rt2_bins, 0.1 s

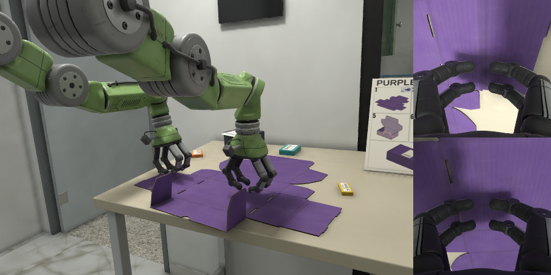R 606 -87 26, 0 0 -100, 0 100 0, 20, tips 18 -18 131, 18 18 130, -18 18 130, -18 -18 131. L 605 186 22, 0 -23 -97, 0 97 -23, 20, tips 18 18 131, 18 -18 131, -18 -18 131, -18 18 131. Base. Camera -62 -537 352, 73 64 -22, 65 -76 -6

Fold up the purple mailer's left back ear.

0 127 128 129 128 128 128 214 128 128 128 128 128 128 128 128 128 128 128 128 127 128 128 128 128 128 213 128 128 128 128 128 128 128 128 128 128 128 128 136 125 129
